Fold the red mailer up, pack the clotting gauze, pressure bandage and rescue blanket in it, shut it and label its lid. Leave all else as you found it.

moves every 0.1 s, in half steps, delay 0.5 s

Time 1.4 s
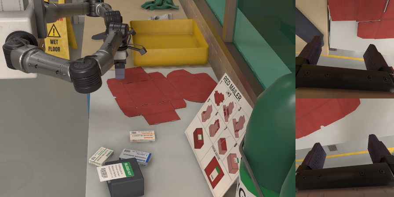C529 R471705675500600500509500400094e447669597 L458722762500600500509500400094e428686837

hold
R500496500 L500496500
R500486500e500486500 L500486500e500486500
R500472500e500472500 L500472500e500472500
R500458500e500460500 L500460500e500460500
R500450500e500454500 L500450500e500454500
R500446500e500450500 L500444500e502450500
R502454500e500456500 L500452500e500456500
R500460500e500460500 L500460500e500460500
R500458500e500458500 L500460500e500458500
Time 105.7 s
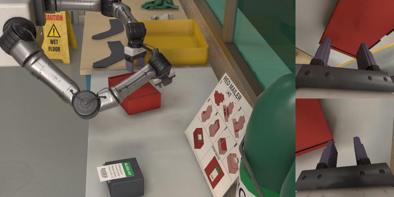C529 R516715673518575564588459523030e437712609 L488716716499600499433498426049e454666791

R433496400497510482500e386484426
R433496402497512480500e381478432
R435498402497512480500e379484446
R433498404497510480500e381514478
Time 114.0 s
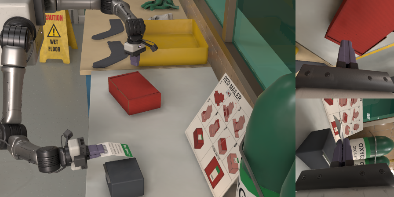C529 R465719564595500530500400499000e368743610 L486716718498600499437499422000e453666793

R512492617
R511494618502494499500
R511496618e496516566
R511498618500496500500e500514570
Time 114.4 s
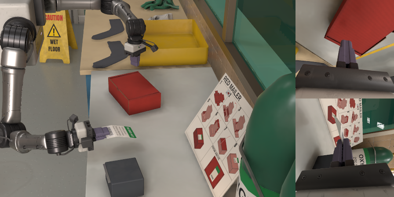C529 R467717588594499534499400500000e364748621 L486716718499600499437499422000e453666793

R511500618500496500500e501512572
R511500618500496500500e501510574
R510504616500496500500e503508578
R512504617498496501500e503504582
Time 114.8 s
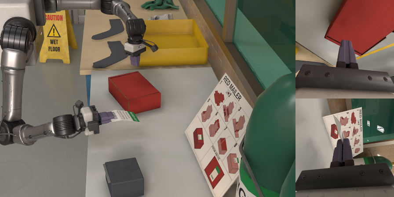C529 R469716612593499537499400499000e361751633 L486716718499600499437499422000e453666793

R512506617500496500500e501498586
R512508617500496500500e497494584
R511510618500496500500e487494552
R510512616498496501500e484496524
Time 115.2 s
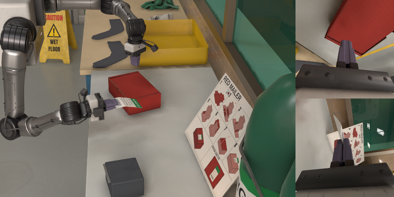C529 R471715636592499539499400499000e362753649 L486716718499600499437499422000e453666793

R511512615498496501500e489496516
R513514614500496500500e494496525
R510512609500496500500e498496524
R508512594e501498518
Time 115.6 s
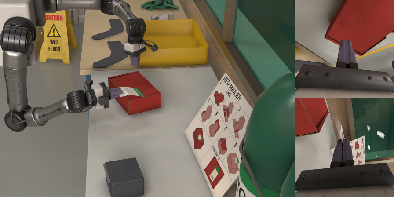C529 R474717660591499541499400499000e361752665 L486716718499600499437499422000e453666793

R504506556e502498508
R503504520500498500500e503500501
R500500500e501500497
Re501502497
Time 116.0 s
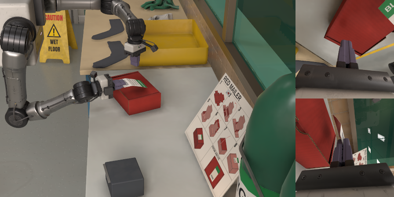C529 R476719684590499543499400500000e359752669 L486716718499600499437499422000e453666793

hold
hold
R502516499500502500500 L511514479
R503530498 L522530459
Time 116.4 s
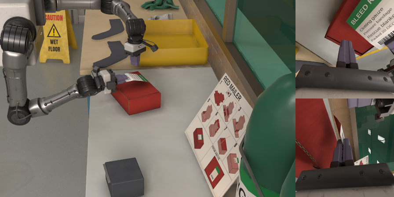C529 R477721694590500544499400500000e360751671 L486716718499600499437499422000e453666793

R502534499501502502500 L528548438
R501526497 L532554434
R500516500 L525558445
L518556464
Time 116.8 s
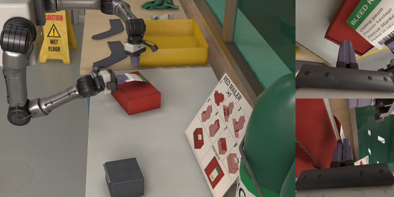C529 R477721694590499544499400500000e359751670 L486716718499600499437499422000e454667791

L507548481
R500500500500500500514 L503534493
L500524500
hold
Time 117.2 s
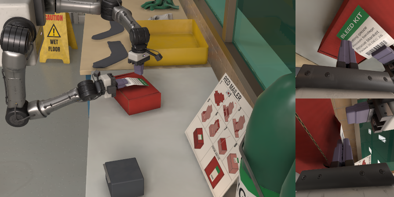C529 R477727693590500543500400500000e358752667 L492725706498600499437498422000e455673777

L497524499
hold
hold
R496504500
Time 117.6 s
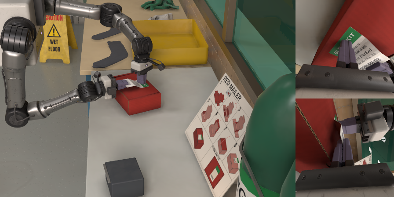C529 R478727693590500543500400500000e358752667 L494731702499600499437499422000e455676774

R485502495
R469502488
R445502475e447492474
R428500462500500500540e428486462 L497522499
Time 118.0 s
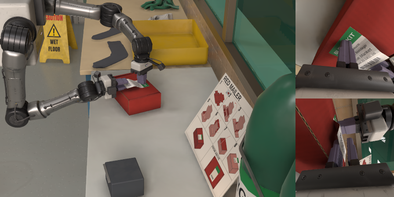C529 R477727693590500543500400500013e358752667 L494731702500600499437499422000e455676774

R419492448500500500540e419482448 L495514499
R428480439500500500540e430480439 L490504495
R460470423500500500540e468490433 L466502483e501494497
R495464412500500500540e509500427 L444502473
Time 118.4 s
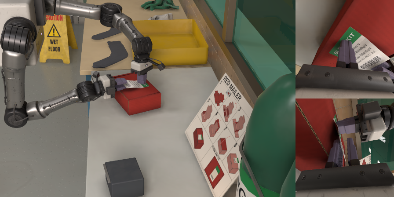C529 R474727692590500543500400500014e353751664 L494731702500600499437499422000e455676774

R522460405500500500540e537506422 L452512478
R527460406500500500540e542504423 L476522487
R522466421500500500540 L491524496
R515476440500500500534 L490522499
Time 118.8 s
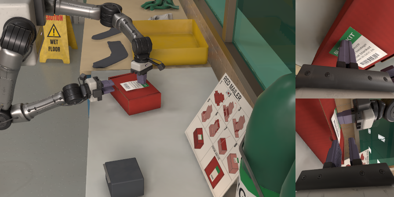C529 R460724681590500543500400500028e340748653 L493731702499600499437499422000e455675774

R506488464 L489514497
L482504494
L459500483
L442502474
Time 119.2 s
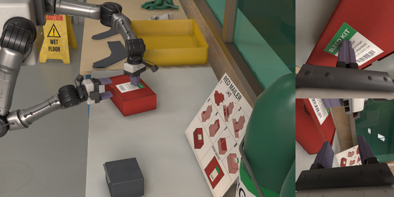C529 R464716663590500543500400500064e347749637 L486731698500600499438499422000e455675773

L453512477
L477522488
L490524499
hold
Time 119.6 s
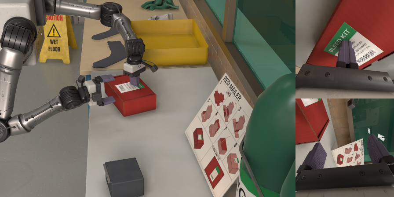C529 R465714656590500544500400500094e349748632 L485731697500600499437499422000e455675773

hold
hold
hold
L490524499
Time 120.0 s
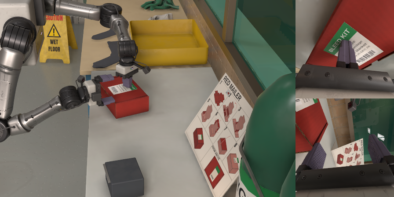C529 R466714657590500543500400500094e349748633 L478731694500600499438499422000e455676772

R495500499
R491500496
R490502495
R491502496
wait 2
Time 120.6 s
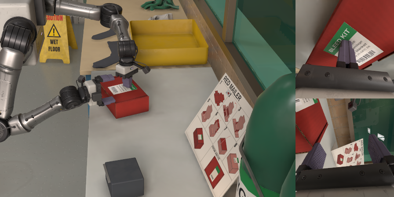C529 R465714657590500543500400500094e349748633 L478731694501600499438499422000e455676772

L489492505500500504540
L482462516500500504540
L470440544501500502540
L461440575501500502540e498462581
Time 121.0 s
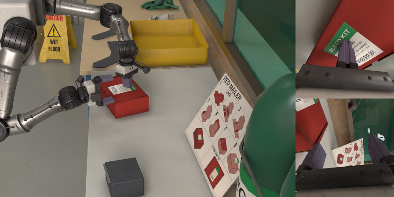C529 R465714656590500543500400500094e348748632 L478731694501600499438499422000e455676772

L451450593501500502540e490468600
Re500502507 L444458597501500502540e483472604
L440464597500500500540e477476608
Re500504504 L443466598500500500540
L452468587501500502540
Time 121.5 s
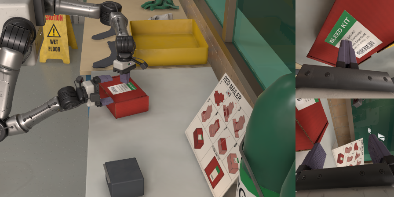C529 R464714656590500543500400500094e348748632 L473724699499600499437499422008e455671782

L462474568501500502540
L476486538501500502537
L490494515
hold
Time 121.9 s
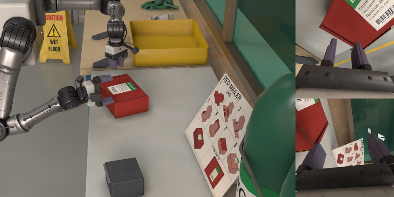C529 R464714656590500543500400500094e348749633 L462715719499600499438499422044e450666803

hold
R495496480 L509506480500500500460
R488492458 L516510460500500500460
R484486435 L525516438500500500460
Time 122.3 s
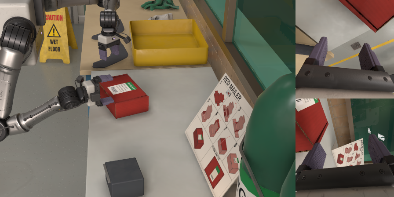C529 R464714656590500543500400500094e348748633 L455711730499600499437499422080e447664812

R484484428e476468433 L529518428499500498460
R486486438e477470444 L533520426499500498460
R489492455 L531520427499500498460
R494496475 L532520426502502499460
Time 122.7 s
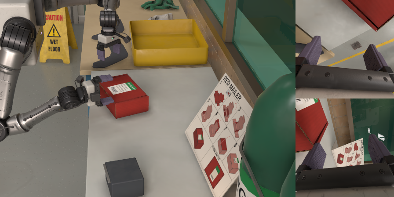C529 R463713654590500543500400500094e347746628 L456711729499600500437499422094e448664808

R498498489 L533520426501502497460
L531524432499500498460
L527530441499500498460
L522538452500500500460
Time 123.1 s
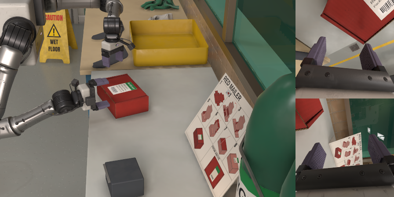C529 R460710641590500544500400500094e343740616 L462715714499600499437499422066e453667794

L516542460500500500460
L512542469500500500460
L512540477499500498467
L509538488
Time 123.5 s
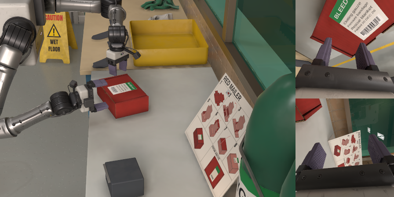C529 R460710639590500543500400500094e342739615 L469720700500600500437499422054e455670779

L502532496e499510494
L500518500
L498510501
L497498499
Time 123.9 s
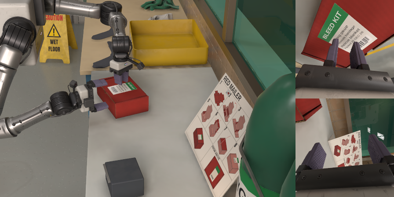C529 R460710639590500543500400500094e342740615 L472728692499600500437500422019e455675771

L492486498
L465484484
L442494474
L452514478
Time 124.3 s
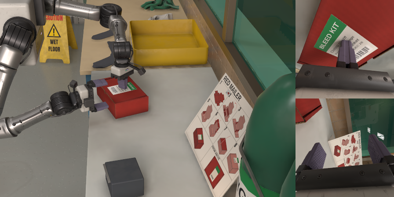C529 R460710639590500543500400500094e342740615 L473732691501600499437500422000e455676770

L478526490
L497522499
hold
hold
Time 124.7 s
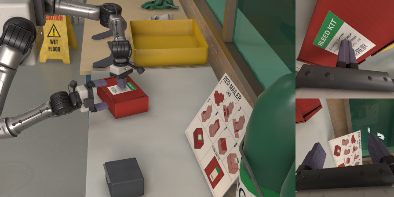C529 R460710639590500543500400500094e342740615 L469729689500600500437500422000e455675769

hold
hold
hold
R502498499
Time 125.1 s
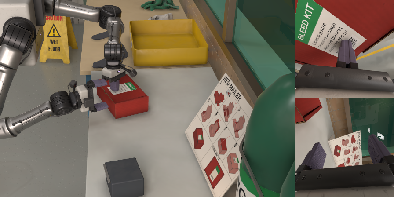C529 R460710639590500543500400500094e342740615 L464732687501600499437500422000e455677768

R503498501
hold
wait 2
R499500498 L497480507501500502540
L492450517501500502540
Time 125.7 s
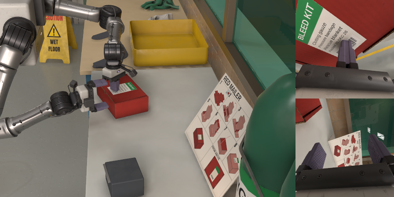C529 R460710639590500543500400500094e343740615 L464732687501600499437500422000e455677768

L475432543500500500540
L460440573500500500540e502462573
L448452592501500502540e497466595
L443460598501500502540
L443464598501500502540
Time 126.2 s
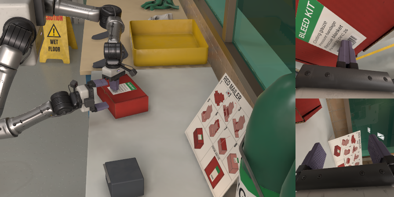C529 R460710639590500543500400500094e343740615 L463728688500600500437500422000e455675769

L444466597500500500540
L451470586501500502540
L460474569501500502540
L477484540501500502537
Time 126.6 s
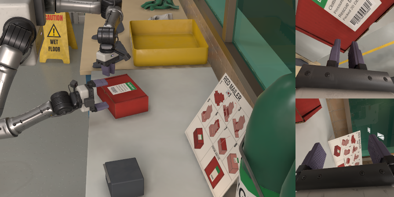C529 R460710639590500544500400500094e343740615 L454717705500600500437500422030e454668786

hold
hold
hold
hold
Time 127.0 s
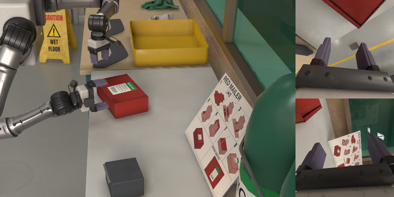C529 R460710639590500544500400500094e343740615 L444711722500600500437500422066e450665803

hold
hold
hold
hold
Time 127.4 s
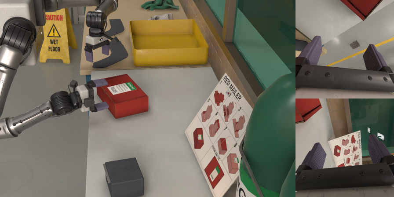C529 R460710639590500543500400500094e343740615 L442710724500600500437500422094e449665805

hold
hold
hold
hold
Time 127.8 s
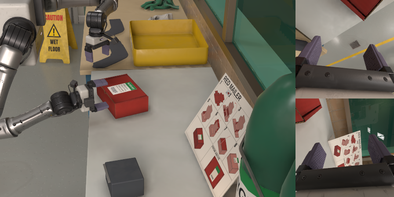C529 R460710639590500543500400500094e343740615 L442710724500600500437500422094e449665805

hold
hold
hold
hold
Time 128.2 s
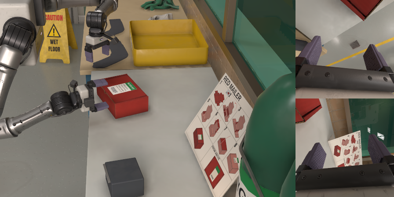C529 R460710639590500543500400500094e343740615 L442710724500600500437500422094e449665805

done
